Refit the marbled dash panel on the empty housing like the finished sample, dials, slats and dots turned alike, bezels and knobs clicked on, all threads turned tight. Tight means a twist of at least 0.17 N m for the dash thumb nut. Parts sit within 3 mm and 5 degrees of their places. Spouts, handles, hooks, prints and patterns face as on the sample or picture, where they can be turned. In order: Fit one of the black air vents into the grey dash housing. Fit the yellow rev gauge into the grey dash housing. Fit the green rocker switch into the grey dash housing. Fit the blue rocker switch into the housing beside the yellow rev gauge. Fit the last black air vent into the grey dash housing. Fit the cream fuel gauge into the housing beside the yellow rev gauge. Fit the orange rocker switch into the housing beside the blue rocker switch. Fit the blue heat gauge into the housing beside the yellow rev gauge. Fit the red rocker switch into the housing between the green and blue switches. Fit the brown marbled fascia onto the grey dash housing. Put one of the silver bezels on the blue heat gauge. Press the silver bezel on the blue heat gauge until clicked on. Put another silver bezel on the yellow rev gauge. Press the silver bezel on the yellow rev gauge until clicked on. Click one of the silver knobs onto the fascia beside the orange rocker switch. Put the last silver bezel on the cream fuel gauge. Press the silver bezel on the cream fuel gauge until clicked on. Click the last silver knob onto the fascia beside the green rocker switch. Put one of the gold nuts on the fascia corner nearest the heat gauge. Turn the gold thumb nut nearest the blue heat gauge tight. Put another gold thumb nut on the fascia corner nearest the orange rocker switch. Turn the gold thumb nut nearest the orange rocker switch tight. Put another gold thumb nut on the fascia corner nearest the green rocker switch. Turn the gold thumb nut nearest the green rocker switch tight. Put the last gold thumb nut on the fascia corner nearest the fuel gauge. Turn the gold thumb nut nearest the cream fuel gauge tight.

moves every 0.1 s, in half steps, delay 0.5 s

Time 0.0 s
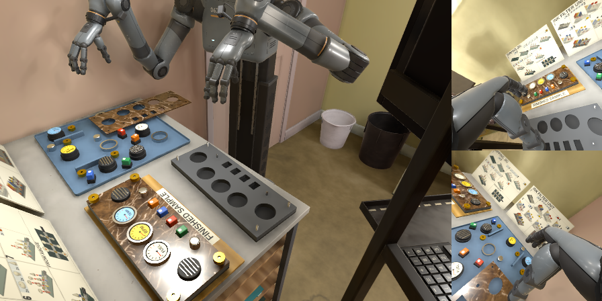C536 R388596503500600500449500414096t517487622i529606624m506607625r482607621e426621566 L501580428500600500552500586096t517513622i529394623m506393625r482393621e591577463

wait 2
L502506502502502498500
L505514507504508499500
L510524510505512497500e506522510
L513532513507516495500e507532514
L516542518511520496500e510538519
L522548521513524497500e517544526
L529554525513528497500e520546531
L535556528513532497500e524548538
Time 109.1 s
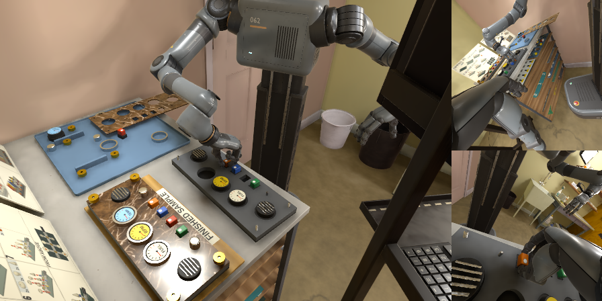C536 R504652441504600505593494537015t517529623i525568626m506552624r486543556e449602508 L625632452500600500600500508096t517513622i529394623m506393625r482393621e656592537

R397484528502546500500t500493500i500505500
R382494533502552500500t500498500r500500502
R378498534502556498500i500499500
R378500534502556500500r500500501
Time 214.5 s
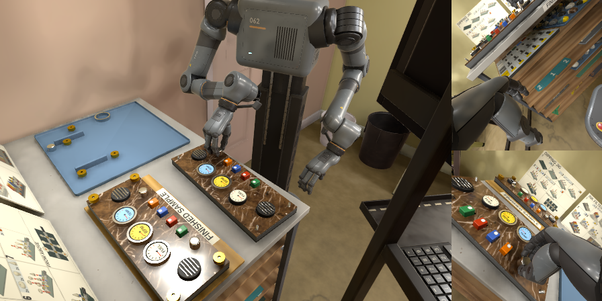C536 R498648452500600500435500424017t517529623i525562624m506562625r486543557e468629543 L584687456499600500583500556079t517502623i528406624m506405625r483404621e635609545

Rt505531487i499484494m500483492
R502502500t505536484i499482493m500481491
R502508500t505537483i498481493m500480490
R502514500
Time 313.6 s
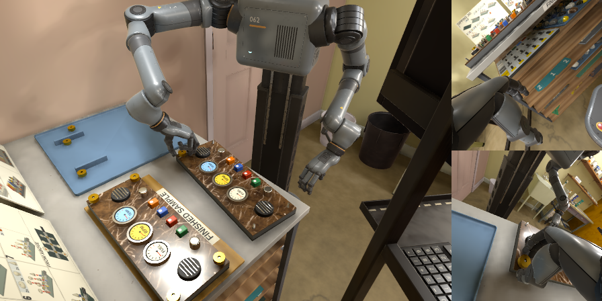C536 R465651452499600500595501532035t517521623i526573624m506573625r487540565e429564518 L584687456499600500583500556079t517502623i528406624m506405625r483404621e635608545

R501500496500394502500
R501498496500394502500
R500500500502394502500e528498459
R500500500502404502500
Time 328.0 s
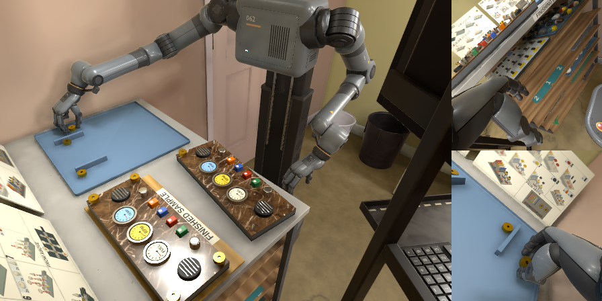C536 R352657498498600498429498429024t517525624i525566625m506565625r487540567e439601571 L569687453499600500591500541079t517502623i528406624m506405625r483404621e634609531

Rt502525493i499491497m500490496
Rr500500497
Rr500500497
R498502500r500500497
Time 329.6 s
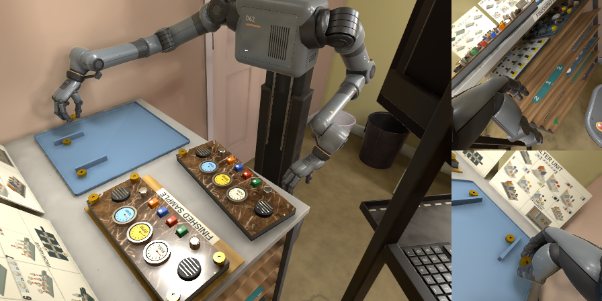C536 R359644496498600498443497418018t517527624i525561625m506563625r487542557e438596577 L569687453500600501591500541079t517502623i528406624m506405625r483404621e634609531

R579500487498438500500
R583500486500436498500
R585500484500436498500
R585502484500436500500
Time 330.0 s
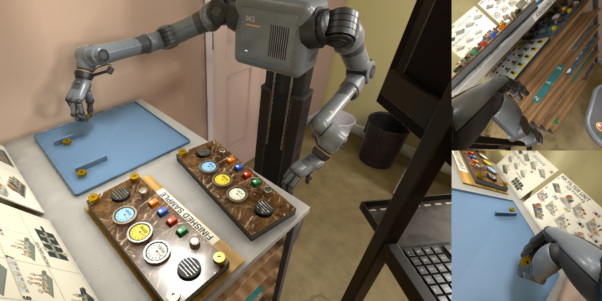C536 R374643494499600498479498402018t517527624i525561625m506563625r487542556e439594582 L569687453500600501591500541079t517502623i528406624m506405625r483404621e634609531

R585502484500434500500
R585500484500434500500
R585500484500434498500
R586500482500436498500e489500467
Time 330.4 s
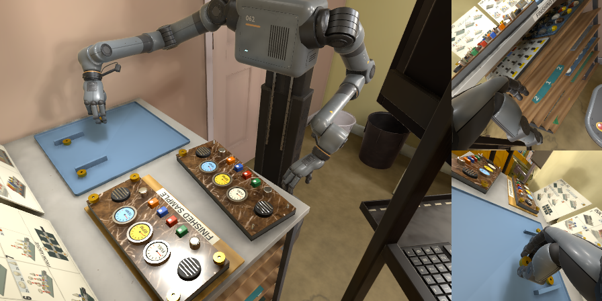C536 R391642491500600497524497403018t517527624i525561625m506563625r487542556e440595583 L569687453500600500591500541079t517502623i528406624m506405625r483404621e634609531

R586500482500436500500
R584500484500436500500
R585500484500436500500
R585500484502436500500
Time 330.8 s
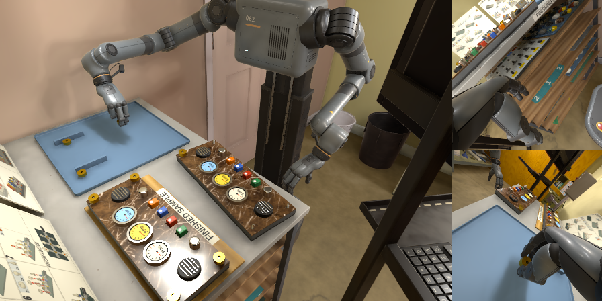C536 R409643488501600497566497425018t517527624i525561625m506563625r487542556e439596579 L569687453500600500591500541079t517502623i528406624m506405625r483404621e634609531

R584498484502436500500
R584498484500436500500
R585500484500436502500e489486448
R585500484500436502500e477462446
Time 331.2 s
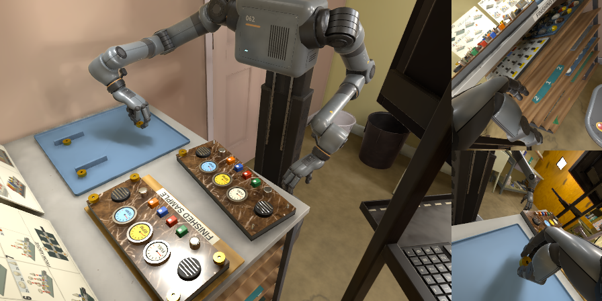C536 R427643484502600497593497464018t517527624i525561625m506563625r487542556e437596572 L569687453500600500591500541079t517502623i528406624m506405625r483404621e634609531

R584498484500436500500e477456438
R584498484500438500500e485460431
R584498484500438500500t502521494m500488495r500501500e494468425
R585500484500436500500e502468418
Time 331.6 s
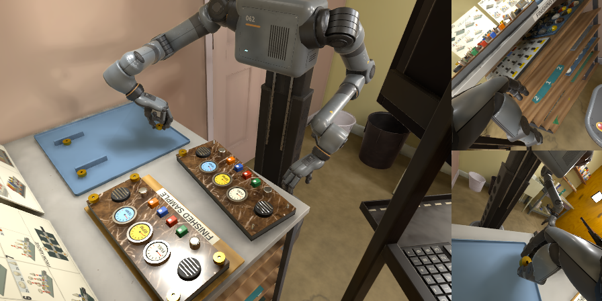C536 R446643481502600498599498512018t517527624i525561625m506563625r487542556e437599562 L569687453500600501591500541079t517502623i528406624m506405625r483404621e634609531

R585500486500438502500e507462411
R579498487500442502500e511456414
R570498489500448500500e518462418
R559502491500456500500e522468429
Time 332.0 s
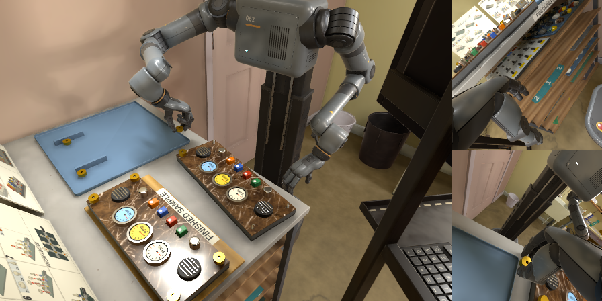C536 R463643477501600499582500557018t517527624i525561625m506563625r487542556e432590549 L569687453500600500591500541079t517502623i528406624m506405625r483404621e634609531

R547506492500466500500e520476445
R532512495500476500500e516490465
R517516498500486500500
R508512500
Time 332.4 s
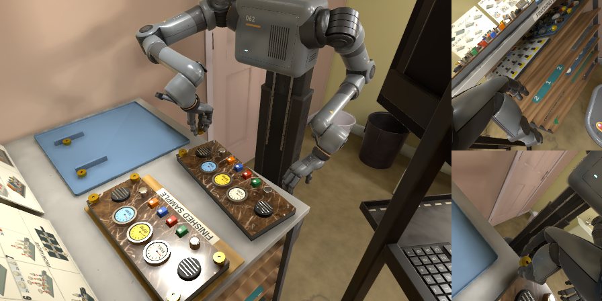C536 R481643474500600500549500587018t517527624i525561625m506563625r486543556e434582531 L569687453500600500591500541079t517502623i528406624m506405625r483404621e634609531

hold
R500502500
hold
hold
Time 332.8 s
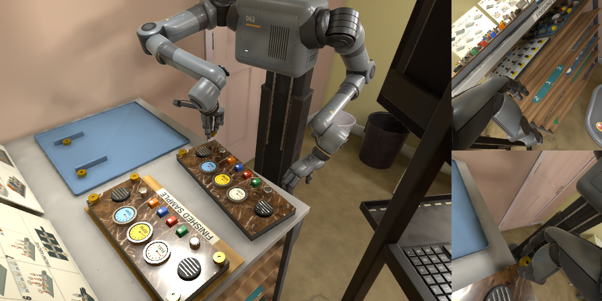C536 R490645473500600500528500596018t517527624i525561625m506563625r486543556e438577518 L569687452500600501591500541079t517502623i528406624m506405625r483404621e634609531

hold
R501502496502500498500
R502506492503498497500t503521494m500488494
R502508492503500497500
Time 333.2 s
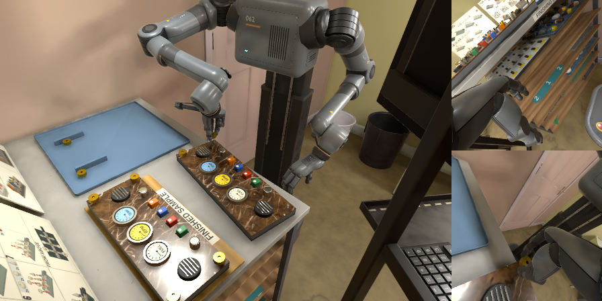C536 R490646473500600500527500596018t517527624i525561625m506563625r486543556e439578517 L569687453500600500591500541079t517502623i528406624m506405625r483404621e634609531

R502508498
R502508502500500500500
R503508503
R502508502
R500510500t500521494
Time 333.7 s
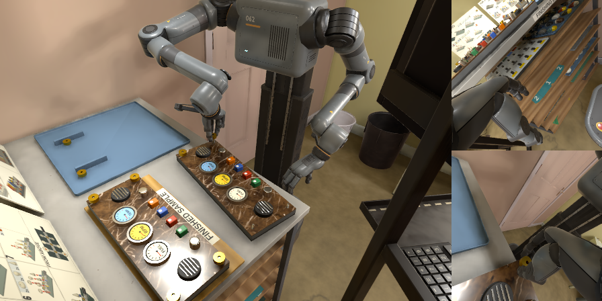C536 R490647472501600501526498596018t517527624i525561625m506563625r486543556e439579516 L569687453500600500591500541079t517502623i528406624m506405625r483404621e634609531

hold
hold
hold
hold
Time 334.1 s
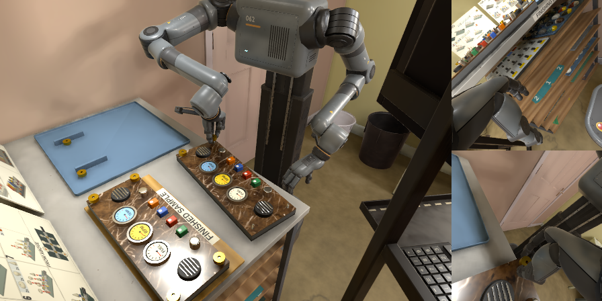C536 R491648472502600502526498596018t519527624i525560625m506562624r486543556e440580516 L569687453500600500591500541079t517502623i528406624m506405625r483404621e634609531

R500504498498500502500t501530489i499487495m500485493
R502510498495502503500t502533487i499486494m500483492
R502510500497516503500
R502504500498534502500i499485494
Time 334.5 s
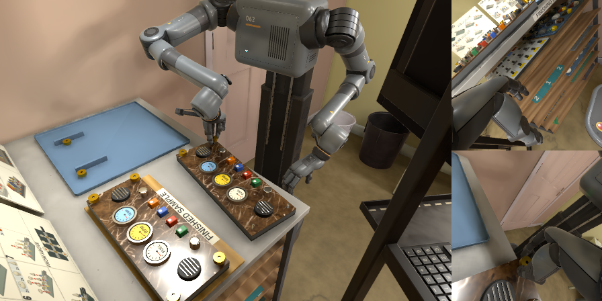C536 R491650472502600502526497596018t518527624i525561625m506563624r486543556e440581516 L569687453500600500591500541079t517502623i528406624m506405625r483404621e634609531

R502504500500562500500
R504504501500586498500e471504557
R504504499500596498500
R504504499500598498500
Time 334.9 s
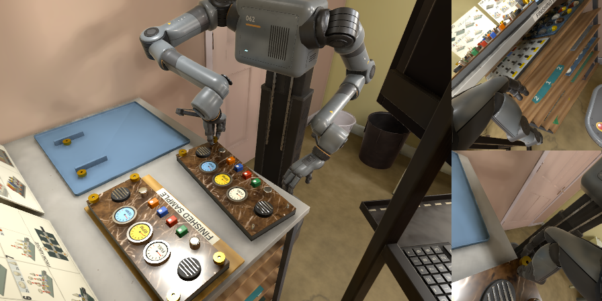C536 R491651472501600501527499596017t517528624i525561625m506563624r486543556e440581516 L569687453500600500591500541079t517502623i528406624m506405625r483404621e634609531

R504504499500600500500
R507504497500600500500e475492587
R505504497498600498500
R505504497498600498500
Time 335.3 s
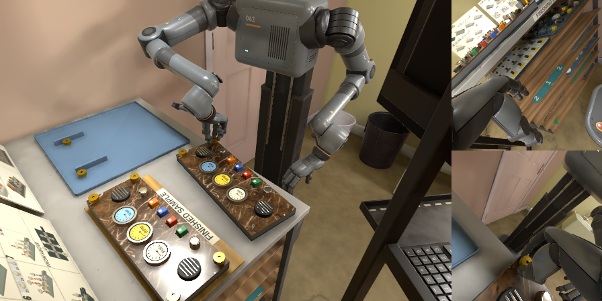C536 R492651472500600500564500577017t517528624i525560624m506563624r486543556e436582524 L569687453500600501591500541079t517502623i528406624m506405625r483404621e634609531

R505504495498600500500
R505504495498600500500
R505504495498598498500
R504502493498594498500
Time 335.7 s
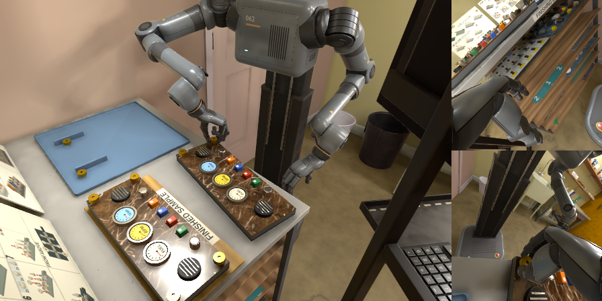C536 R492651473499600500599501515017t517528624i525560624m506563624r486543556e430581541 L569687453500600500591500541079t517502623i528406624m506405625r483404621e634609531

R504502493498578498500
R503502495498558498500
R501502494498534500500i499488495
hold
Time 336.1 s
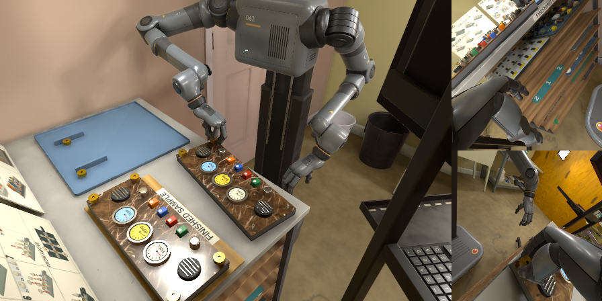C536 R493651472498600500583501445017t517528624i525560624m506563624r486543556e429581558 L569687453500600500591500541079t517502623i528406624m506405625r483404621e634609531

hold
R501500496t502528491i499490497m500487494
Rt500511498i500496499m500495498
R500494498t500499500i500501500m500501500
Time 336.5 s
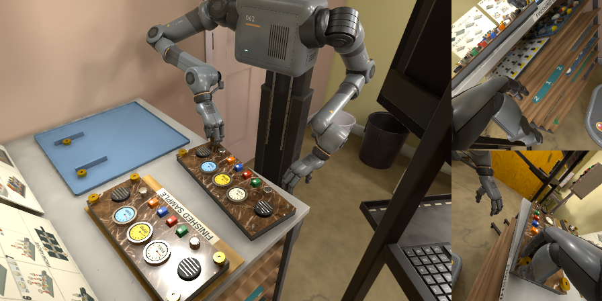C536 R493651472500600501541501409017t517527624i525559624m506562624r486543556e435593568 L569687453500600500591500541079t517502623i528406624m506405625r483404621e634609531

R500488498500498500500t500499500
R502480498500490500500t500499500i500502500m500502500
R504476499500476500500t500499500i500502500m500502500
R504484501500446500500t500497499i501506500m500505500r500500501
R501496504500420500500t500496499i501509500m500507500r500499505
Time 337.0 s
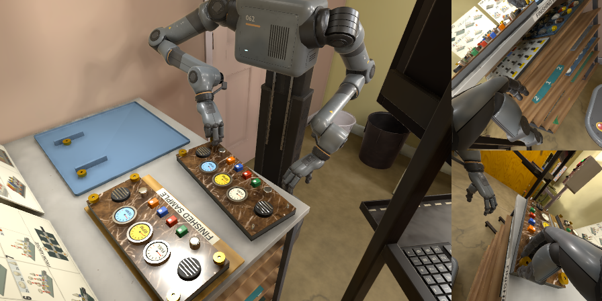C536 R494651471500600500535500406019t517526624i525559624m506562624r486543556e436595569 L569687453500600500591500541079t517502623i528406624m506405625r483404621e634609531

R498500502502406500500t500497499i501508500e472434441
R498500502502402500500t500499500i501506501r500499505
R500498502502398498500t500501500m500501501r500499505
R499498504502392498500r500499505
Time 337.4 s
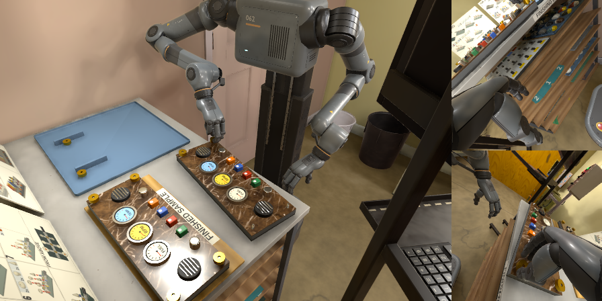C536 R494647471500600500548500412024t517523624i525562624m506565624r486543556e433591567 L569687453500600500591500541079t517502623i528406624m506405625r483404621e634609531

R499498504502388498500
R500500502502388498500r500499502
R498500502502390500500
R498500502502388500500
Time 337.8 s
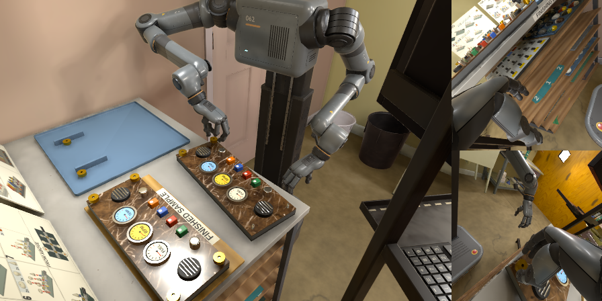C536 R493647472499600500593501462035t517520624i526571625m506571624r487542562e428578555 L569687453500600500591500541079t517502623i528406624m506405625r483404621e634609531

R498500502502388500500e538496412
R498500500500388502500
R498502500500390502500e538470422
R498502498502390502500e536436422
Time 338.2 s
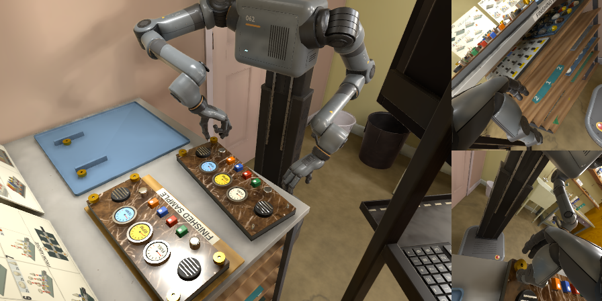C536 R493647472500600499591500541034t517521624i526572625m506572625r487540567e431579537 L569687453500600500591500541079t517502623i528406624m506405625r483404621e634609531

R497500497500388502500e536418428
R498498498500390502500e535426444
R500500498500390502500e532436458
R498500498500390502500
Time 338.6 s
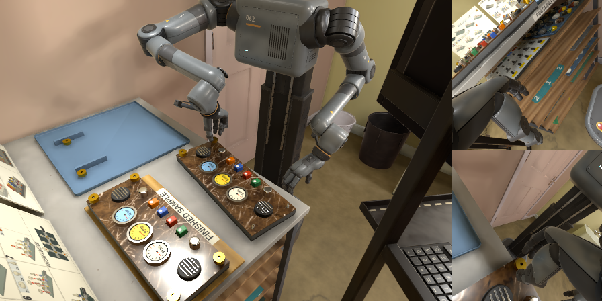C536 R492646472501600499532500595034t517521624i526572625m506572625r487540567e438579519 L569687452500600500591500541079t517502623i528406624m506405625r483404621e634609531

R498500498500404502500e518456482
R503500497500428500500e520450484
R503500495500454500500
R501500496500478500500
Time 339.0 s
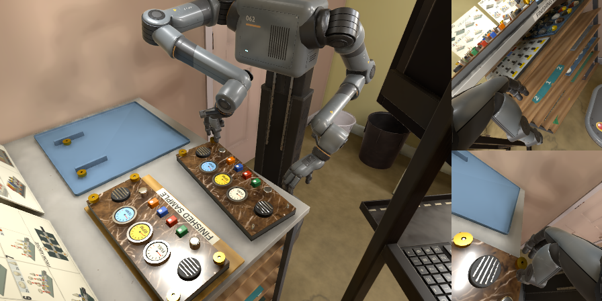C536 R492646471501600500452500588034t517521624i526572625m506572625r487540567e445564505 L569687452500600501591500541079t517502623i528406624m506405625r483404621e634609531

R499498496
hold
R500500500500500500500
hold
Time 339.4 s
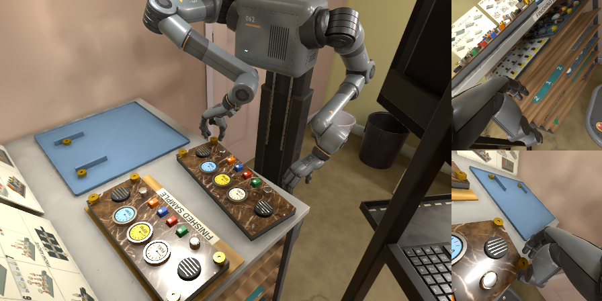C536 R492647471500600500409500542034t517521624i526572625m506572625r487540567e450554500 L569687453500600500591500541079t517502623i528406624m506405625r483404621e634609531

hold
hold
R501514504t500506500i499494500m500494500
R502526509t500511500
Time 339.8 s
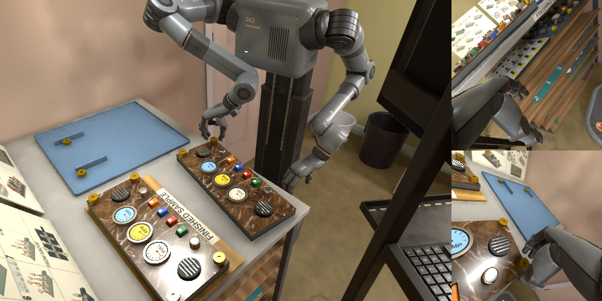C536 R491646470500600500407500536034t517521624i526572625m506572625r487540567e451552499 L569687453500600500591500541079t517502623i528406624m506405625r483404621e635610531

R503520507i499493500m500494500
R502508502t500504500i499494500m500499500
Rt500504499i500496499m500496499
R500502500500502500500t501516495i499490497m500490496r500500498
R500502500500508500500t503526490i499485495m500485494r500500497
